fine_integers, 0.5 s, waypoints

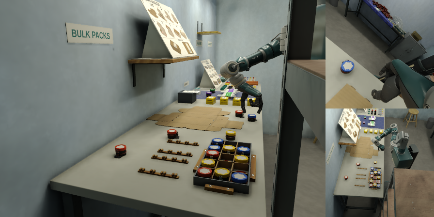R 137 -397 81, -2 1 -100, -98 18 2, 31, tips 15 15 125, 15 78 125, 6 43 74, -10 40 66, -22 39 60. Base. Camera 427 739 367, 11 -97 -23, -99 -11 -3
13711,-39674,8097,20116,-24056,-283,3056,1502,1499,12452,1462,7782,12527,615,4329,7418,-1000,4047,6585,-2164,3884,5956,0,0,0

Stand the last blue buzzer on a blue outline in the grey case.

10604,-49903,6906,17607,-25838,-186,3047,1505,1447,12455,1464,7712,12526,615,4334,7434,-1004,4055,6569,-2121,3932,5917,13,-7,0
